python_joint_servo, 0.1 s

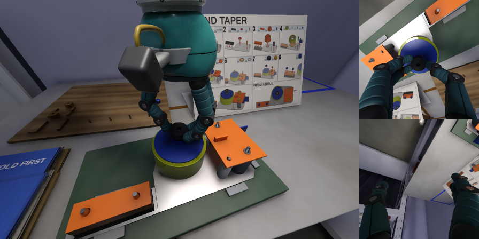R joints 96 86 -66 141 93 -91 8, 344 -250 275, 32 -12 -94, 35 94 0, 126, tips 0 -75 146, 12 74 147, -12 74 147. L joints 85 55 -80 130 -97 80 -166, 313 113 113, 2 -2 -100, -19 98 -2, 24, tips 0 21 146, 12 -21 147, -12 -21 146. Torso joints 487. Base. Head 28 40. Camera 183 40 254, 68 36 -64, 47 -88 0
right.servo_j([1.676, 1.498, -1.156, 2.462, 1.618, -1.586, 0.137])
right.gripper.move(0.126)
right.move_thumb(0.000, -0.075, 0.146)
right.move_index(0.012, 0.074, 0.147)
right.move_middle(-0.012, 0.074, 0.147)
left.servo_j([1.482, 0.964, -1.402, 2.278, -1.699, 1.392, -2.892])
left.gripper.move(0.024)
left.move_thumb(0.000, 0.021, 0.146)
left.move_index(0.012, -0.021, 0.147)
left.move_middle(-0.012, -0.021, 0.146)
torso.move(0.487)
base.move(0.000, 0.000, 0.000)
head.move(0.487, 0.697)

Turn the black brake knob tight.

left.servo_j([1.477, 0.966, -1.396, 2.274, -1.692, 1.392, -2.838])
left.gripper.move(0.028)
left.move_thumb(0.000, 0.023, 0.146)
left.move_index(0.012, -0.023, 0.147)
left.move_middle(-0.012, -0.023, 0.146)
head.move(0.487, 0.696)
